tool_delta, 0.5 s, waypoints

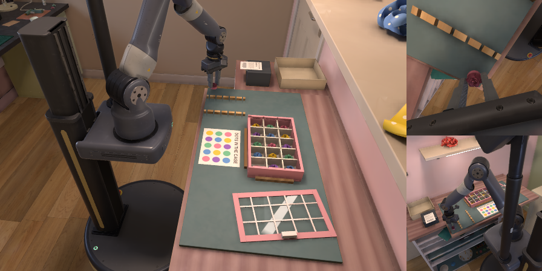R 50 683 1132, 0 100 0, -78 0 -62, 28. Base. Camera 734, 0 66 75, 100 0 0

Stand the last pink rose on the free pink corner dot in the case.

R578533456496504500498 B500500500
